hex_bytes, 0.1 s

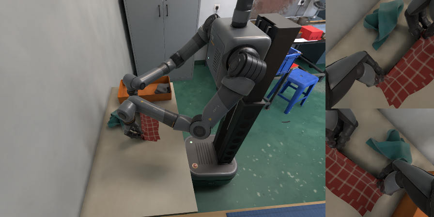R -179 743 721, 56 82 4, -80 56 -21, 0, tips 17 47 120, 24 58 125, 6 55 125, -13 50 121. L -166 744 545, 59 81 5, 81 -58 -6, 0, tips 15 -39 123, 24 -51 125, 6 -51 125, -13 -47 121. Base. Camera 780, -3 71 70, 100 4 0

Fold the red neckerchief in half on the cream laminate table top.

7F882A805800800800FFF8008008008008008008008008008008008007F97DB807800800800FFF800800800800800800800800800800800800800800800
